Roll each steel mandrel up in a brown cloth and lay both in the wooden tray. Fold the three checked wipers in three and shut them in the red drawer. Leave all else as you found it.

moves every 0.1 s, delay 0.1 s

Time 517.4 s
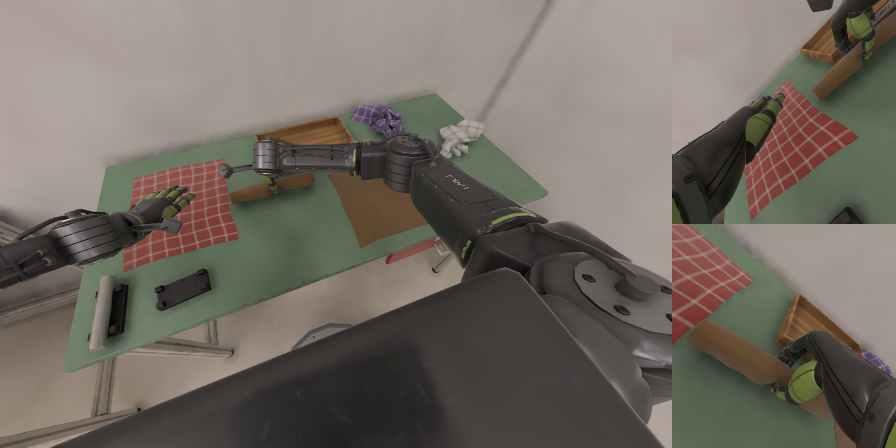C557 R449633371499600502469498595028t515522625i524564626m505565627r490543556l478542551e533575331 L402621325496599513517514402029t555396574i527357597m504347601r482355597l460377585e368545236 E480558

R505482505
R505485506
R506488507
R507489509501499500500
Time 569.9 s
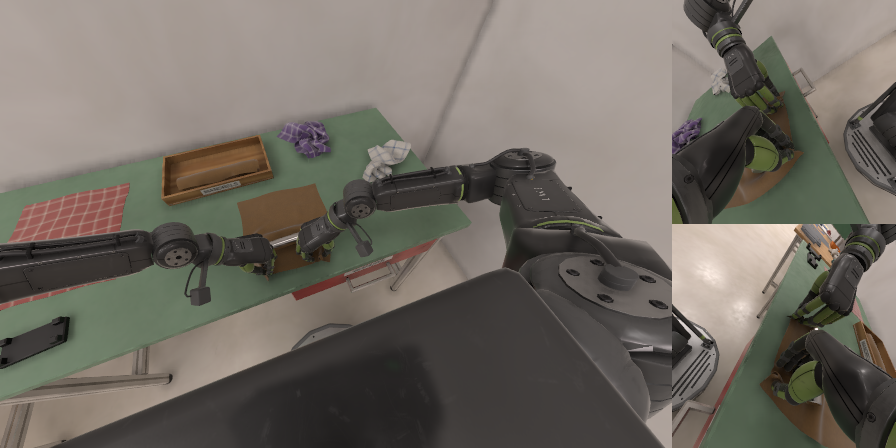C557 R485642314499600500404499474021t515526624i521561625m504563625r487563622l473564609e582577324 L455637303504600496409502458000t514462625i521450625m502453626r488453621l472451610e375553259 E480558

Rt500505500i500494500m500495500r500495500l500495500
Rt500505500i500493499m500495500r500495500l500495500
Rt500505500i500493499m500494500r500495500l500495500
Rt500505500i500492499m500494500r500495500l500495500
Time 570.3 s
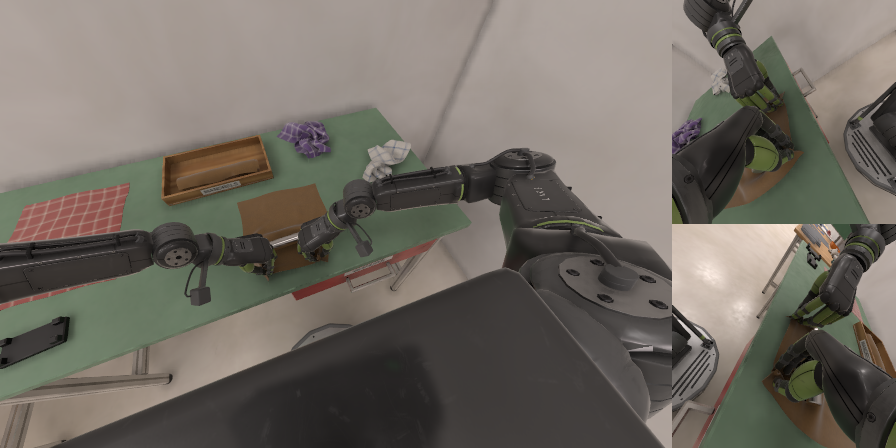C557 R485642314498600500404498474010t515531624i521556626m504556626r487557622l472558609e582577324 L455637303504600496409502458000t514462625i521450625m502453626r488453621l472451610e375553259 E480558

Rt500505500i500498499m500494500r500494500l500495500
Rt500506500m500494500r500494500l500495500
Rt501506500r500495500l501496500
Rt501506499
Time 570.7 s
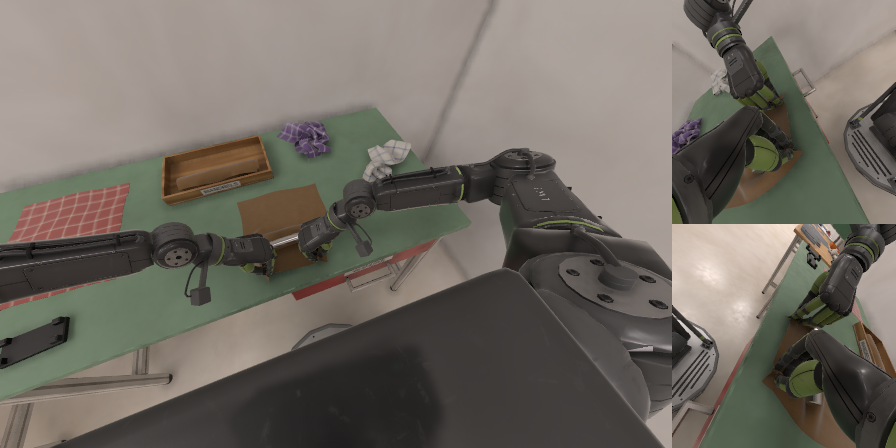C557 R485642314498600500404498474002t514536625i521554626m504550626r487551622l472552609e582577324 L455637303504600496409502458000t514462625i521450626m502452626r488453621l472451610e375553259 E480558

Rt501508500
Rt501506500
Rt502515494i499493497m501494497
Rt503526488i499486495m501491495
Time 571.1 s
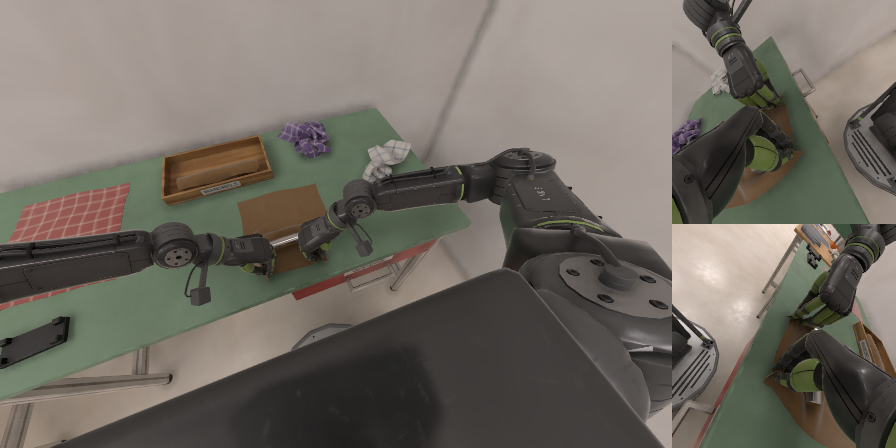C557 R485642314499600500404499474000t515539626i521555626m503549627r487547622l473549609e582577324 L455637303504600496409502458000t514462625i521450625m502453626r488453621l472451610e375553259 E480558

Rt504533484i499482493m501489494
hold
R501502498t503530485i495485493
Ri491487494
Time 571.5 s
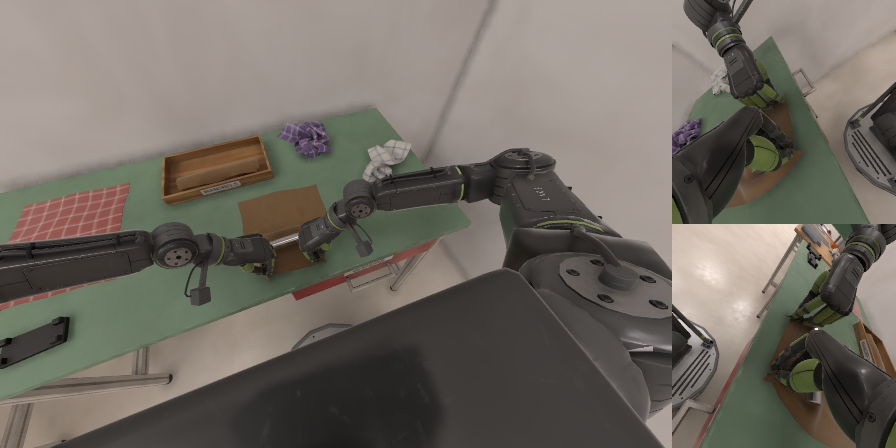C557 R485642314499600500404499474000t516544624i528551625m502547626r487547622l473549609e582577324 L455637303504600496409502458000t514462625i521450625m502453626r488453621l472451610e375553259 E480558

R500502498
Ri497483492
hold
hold
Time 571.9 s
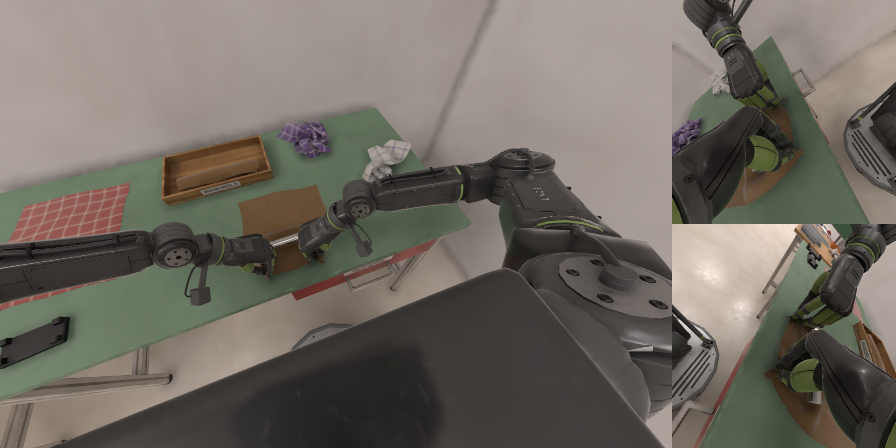C557 R485642314499600500404499474000t514545623i520555626m502549626r487547622l473549609e582577324 L455637303504600496409502458000t514462625i521450626m502453626r488453621l472451610e375553259 E480558

R500503498
hold
R500503498
hold
R500503498
hold
R500503498
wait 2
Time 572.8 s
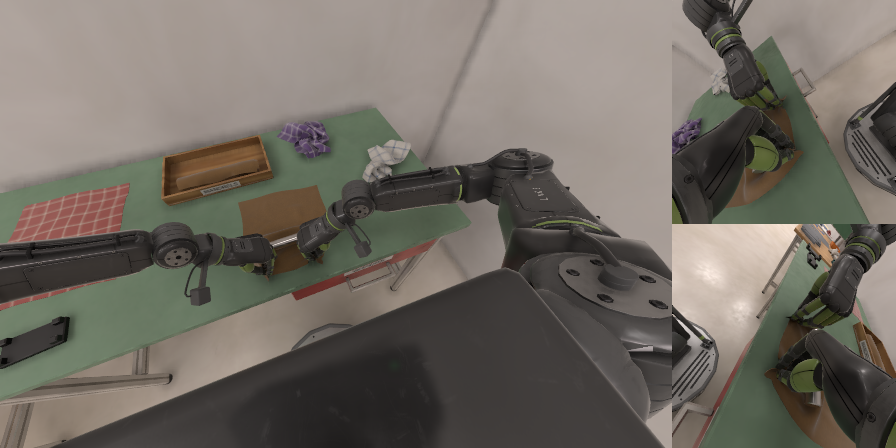C557 R484642314499600500404499474000t514545623i520555626m502549626r487547622l473549609e581577324 L455637303504600496409502458000t514462625i521450626m502453626r488453621l472451610e375553259 E480558

hold
R500501499499500499500
R500499499498500499500
R500496500
R500494500498500500500
R500493500498500500500
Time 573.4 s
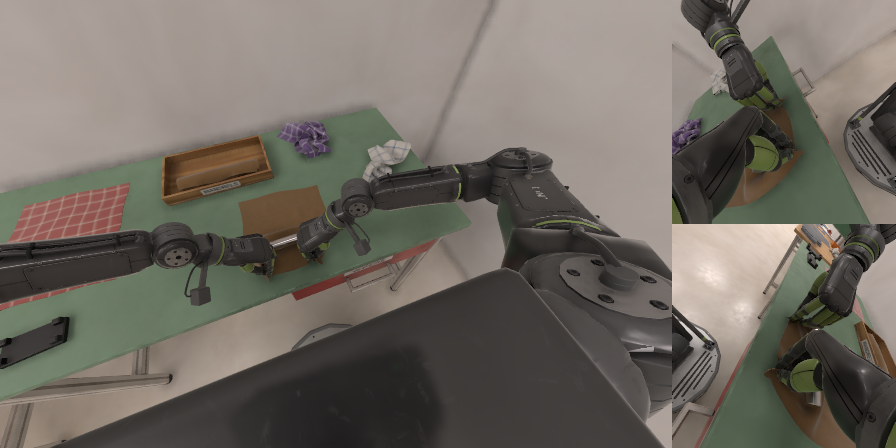C557 R484641314500600498404499474000t514545623i520556626m502549626r487547622l473549609e581577324 L455637303504600496409502458000t514462625i521450626m502453626r488453621l472451610e375553259 E480558

R500493501498500499500
R500493501
R500494500499500500500
R500496500499500500500
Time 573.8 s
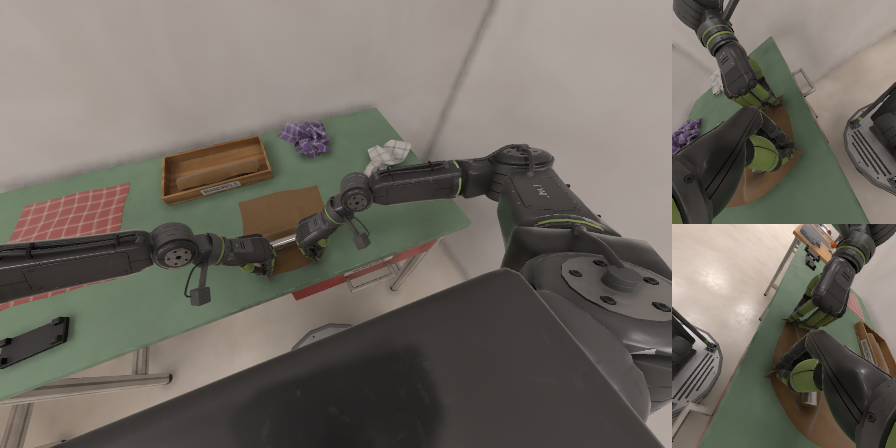C557 R484639314500600496404499474000t514545623i520556626m502549626r487547622l473549609e581576325 L455637303504600496409502458000t514462625i521450626m502453626r488453621l472451610e375553259 E480558

hold
hold
hold
R501497501499500500500 L499497501498499499500
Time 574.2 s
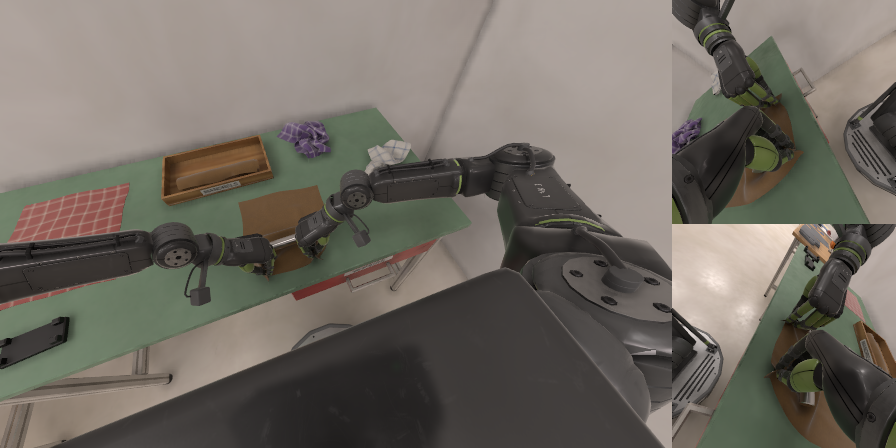C557 R484638314500600494403499474000t514545623i520556626m502549627r487547622l473549609e581575325 L455637303504600496409502458000t514462625i521450626m502453626r488453621l472451610e375553259 E480558

R500494503497500499500 L499494503497499499500
R500493505496500498500 L498492504497500499500
R499492506496500498500 L498492505496501499500
R499492506496500499500e495493505 L497492506496500498500
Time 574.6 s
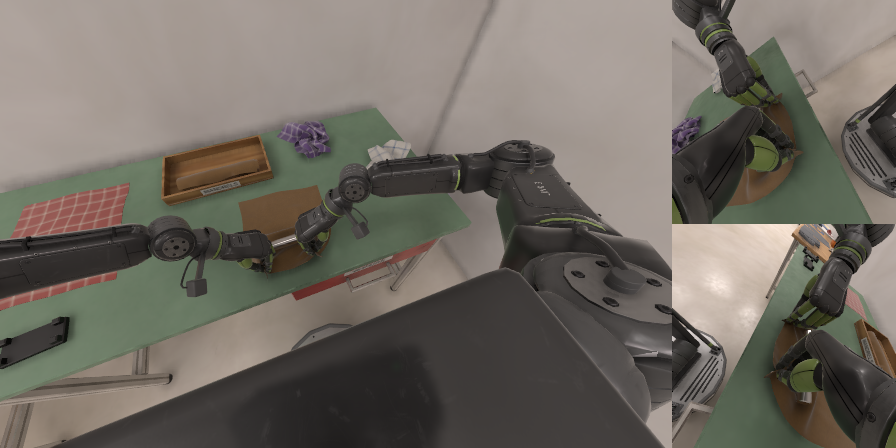C557 R484636316502599490403500474000t514545623i520556626m502549627r487547622l473549609e580575325 L454635304506600492410502457000t514462625i521450626m502453626r488453621l472451610e375552259 E480558

R499493506496500499500e496495504 L498492506496500498500
R498493508495500498500e493498504 L497493507495500498500
R497494508495500498500 L497494508495500498500
R497494509495500498500 L496495509494500498500
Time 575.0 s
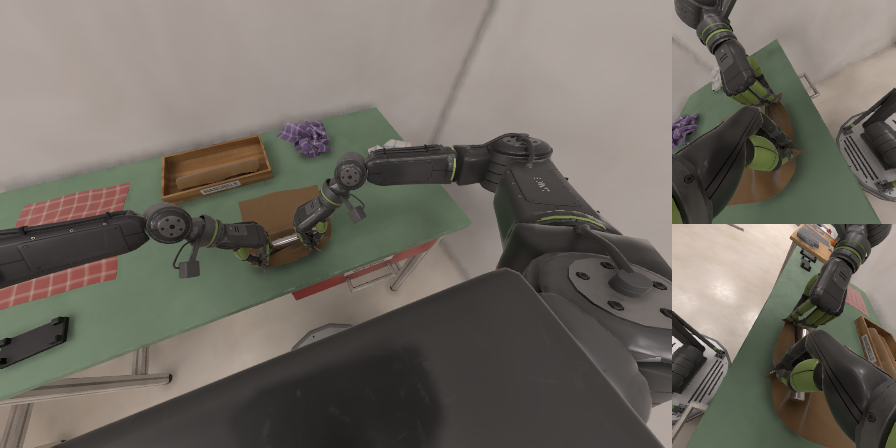C557 R483633319505598483403500474000t514545623i520556626m502549627r487547622l473549609e578572327 L453631307509598485410501457000t514462625i521450626m502453626r488453621l472451610e375553259 E480558

R497494510494500498500 L496494510494500498500
R496495510494500498500 L496494511494500498500
R496495510494500498500 L496495511494500498500e505502508
R496496511494500498500 L496496511494500498500e507501511
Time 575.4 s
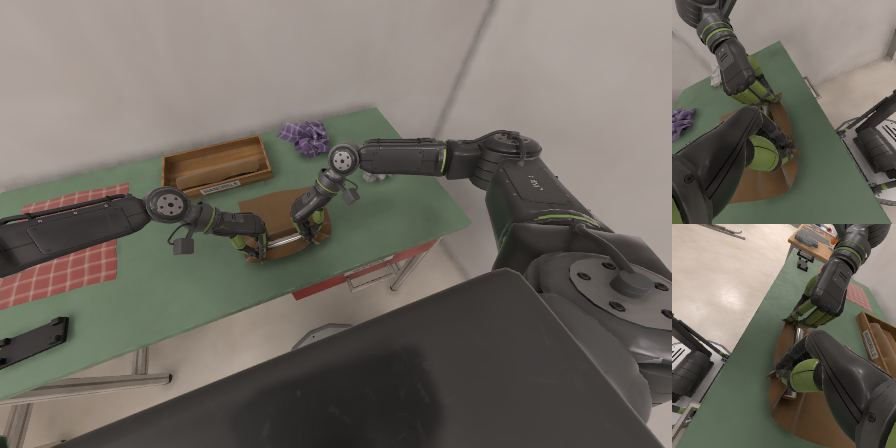C557 R482631324508596475403501474000t514545623i520556626m502549627r487547622l473549609e574572329 L451629312512596476410500457000t514462625i521450626m502453626r488453621l472451610e377555261 E480558

R496497511494500498500 L496497512494500498500
R496499511493500497500 L495499512493500498500
R495500511492500497500 L495500512493500497500
R495501511492500497500 L495502513492500497500
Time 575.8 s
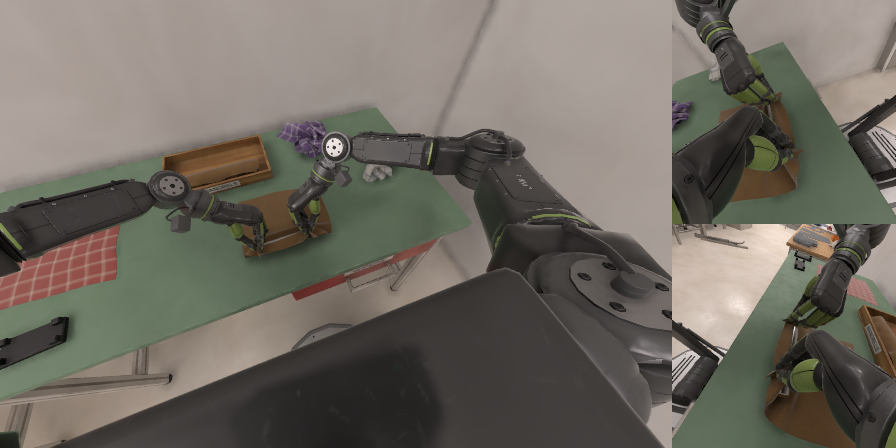C557 R480630328511593465404502474000t514545623i520556626m502549627r487547622l473549609e568573330 L449629317515593466410499457000t514462625i521450626m502453626r488453621l472451610e380557265 E480558

R496502511492500497500 L496503512491500497500
R496503511492500497500 L496503511491500497500
R497503510491500497500 L496504510492500497500
R497503508491500497500 L497504509492500497500
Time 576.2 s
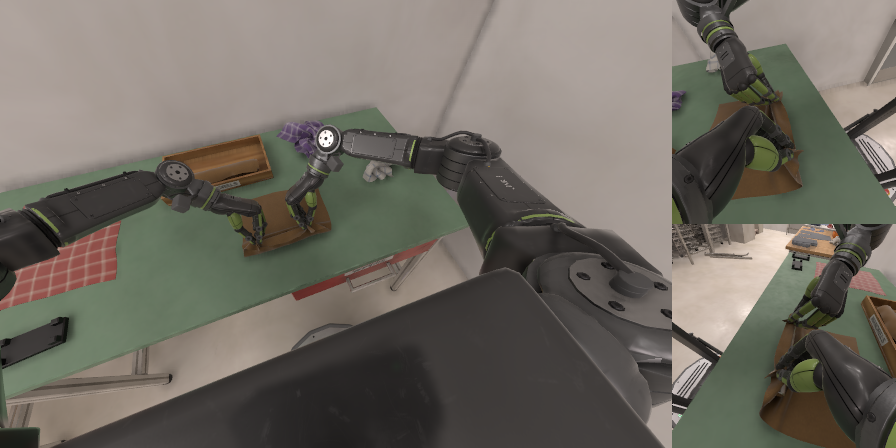C557 R478631333515587453404503473000t514545623i519556626m502549627r487547622l473549609e560575331 L447630322520587454410498457000t514462625i521450626m502453626r488453621l472451610e385561271 E480558

R497504507492500497500 L497504508492500497500
R498504507493500496500 L497504507492500497500
R498504506493500497500 L498504506492500497500
R498504505493500497500 L498505505493500498500
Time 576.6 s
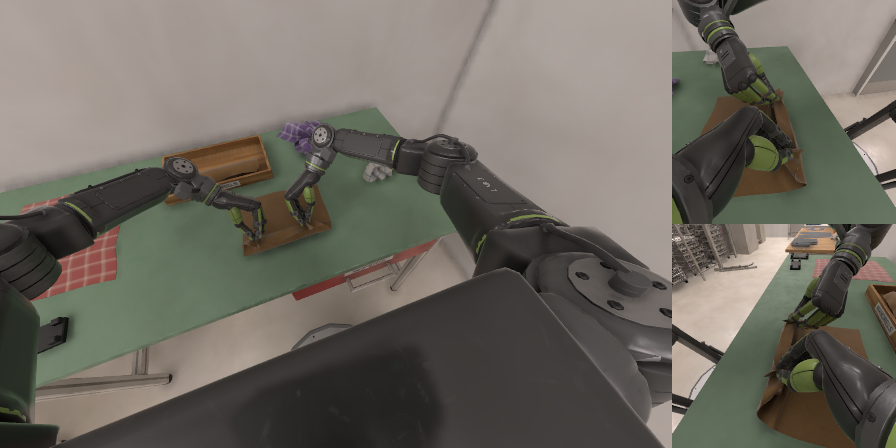C557 R477633336520579443404504473000t514545623i519556626m502549627r487547622l473549609e551578331 L446632325524579444409497458000t514461625i521450626m502453626r488453621l472451610e392566276 E480558

R498504504493500497500 L499505504493500498500
R499504503493500498500 L499504503494500498500e519517510
R499504502494500498500 L499503502495500498500
L499502500497500499500
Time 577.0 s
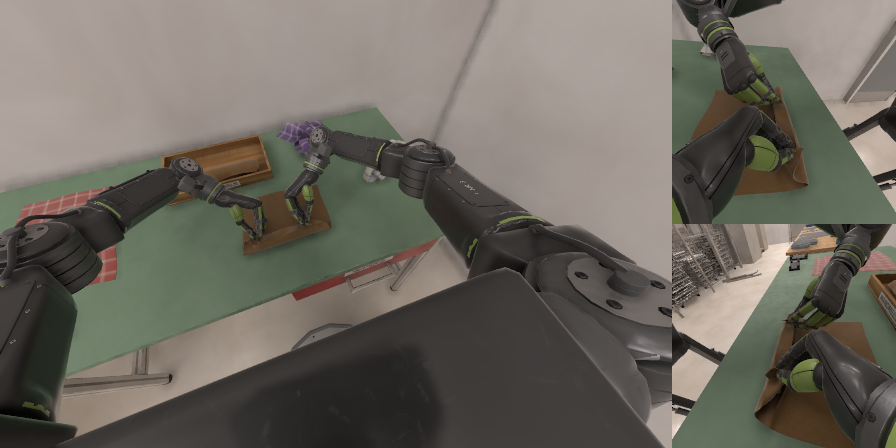C557 R476635338522572434404505473000t514545623i519556626m502549627r487547622l473549609e542579330 L445634327527572436409496458000t514461625i521450626m502453626r488453621l472451610e399572280 E480558

hold
L501499498
hold
hold
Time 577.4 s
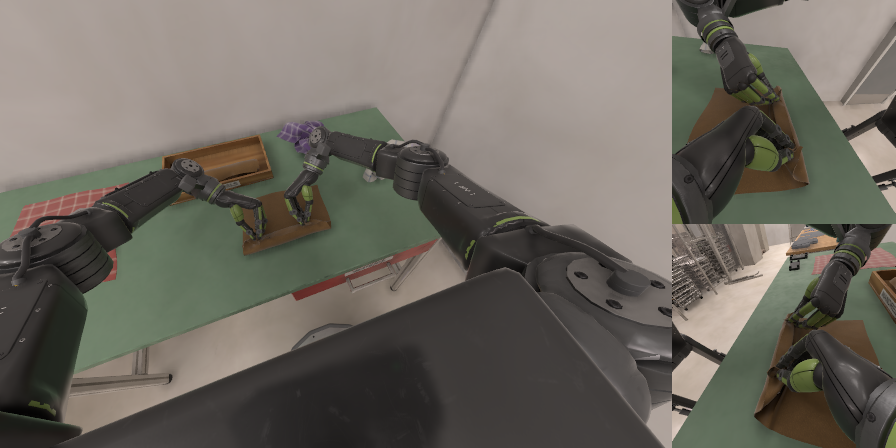C557 R476635338523571433404505473000t514545623i519556626m502549627r487547622l473549609e539580330 L445634327527571435409496458000t514461625i521450626m502453626r488453621l472451610e401574281 E480558

hold
hold
R501499498
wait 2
R502499499t505525487 L500499499t504469486
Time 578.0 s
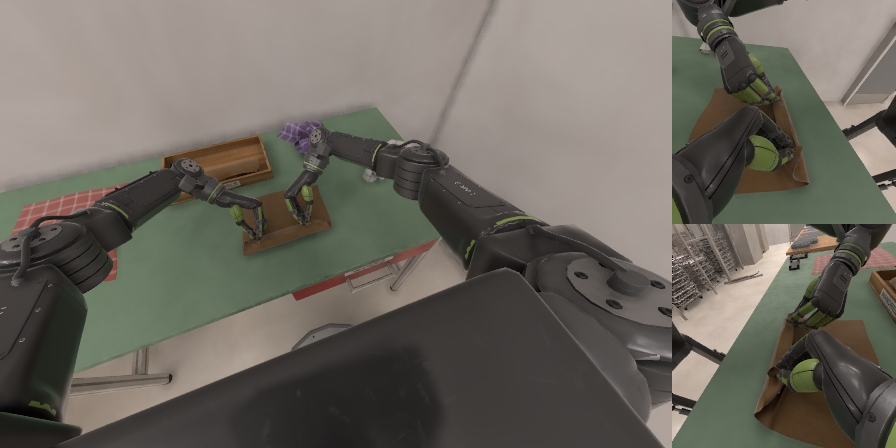C557 R476635338523571433404505473000t514545623i519556626m502549627r487547622l473549609e539580330 L445635327527571435409496458000t514461625i521450626m502452626r488453621l472451610e401574281 E480558

R503499500t504514493i501488495m502497496r499507501l498506501 L498499499t503480491i499509496m502502497r499495501l499495501
R503499501t502493499i502506499m502511499r499521503l498515501 L498499498t501501498i500491500m501487500r499485502l498485501
R503499501t501478501i501514499m501518499r500520500l499522500 L497499498t501517500i500482500m501479500r499478501l500479500
R503499500t500474502i499514500m501519500r501516498l501516500 L497499499t501520501i500479500m501477501r500484500l501481499
